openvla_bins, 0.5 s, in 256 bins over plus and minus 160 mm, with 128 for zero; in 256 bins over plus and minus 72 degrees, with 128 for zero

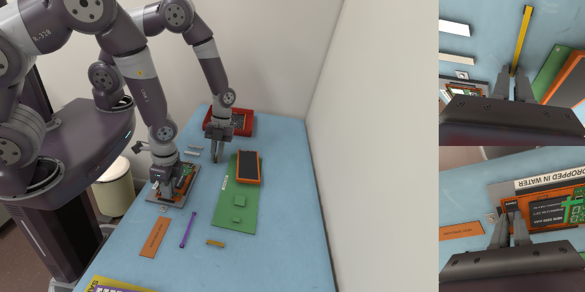R -151 135 683, -6 82 57, 21 -55 81, 13. L -11 40 852, -12 93 35, 98 18 -13, 14. Base. Camera 540, 7 -82 -57

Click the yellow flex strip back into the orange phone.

129 121 122 128 128 128 46 129 120 123 128 128 128 0 128 128 128
